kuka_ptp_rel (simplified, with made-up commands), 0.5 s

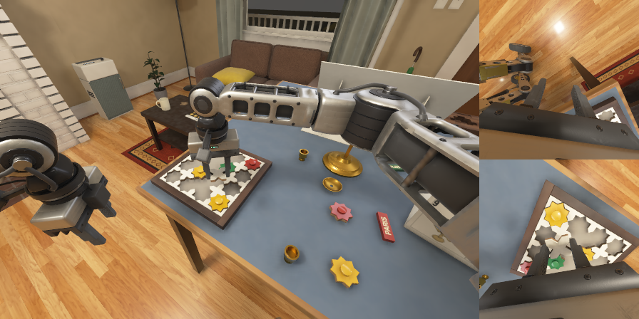R joints 85 15 -87 83 85 -92 70, 465 -19 86, -1 -1 -100, 3 100 -1, 40. L joints 75 61 -78 124 -97 93 150, 360 229 83, 0 0 -100, 100 -4 0, 50. Torso joints 362. Base. Camera 122 -15 442, 73 -13 -67, -18 -98 0

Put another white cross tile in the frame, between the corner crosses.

R: PTP_REL {A1 -1.78, A2 -12.01, A3 -2.07, A4 -18.81, A5 -1.44, A6 3.63, A7 -9.03}
R: GRIP(30.4)
L: PTP_REL {A1 -0.20, A2 -0.03, A3 -0.15, A4 -0.04, A5 -0.27, A6 -0.21, A7 -0.01}
SET_torso({t1 1.8})
